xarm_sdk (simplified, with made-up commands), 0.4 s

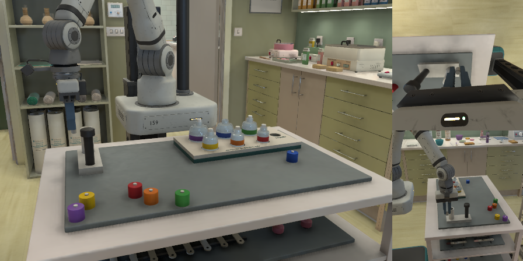R 384 -316 101, 0 0 -100, -100 -3 0, 12. Base. Camera 1320 -330 351, -89 35 -29, 36 93 1
arm.set_servo_cartesian([383.7, -316.1, 101.2, 179.8, 0.1, -88.2])
arm.set_gripper_position(94)
base.move(0.0, 0.0, 0.0)

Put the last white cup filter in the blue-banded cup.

arm.set_servo_cartesian([391.5, -239.1, 149.9, 179.6, 0.4, -79.9])
arm.set_gripper_position(79)
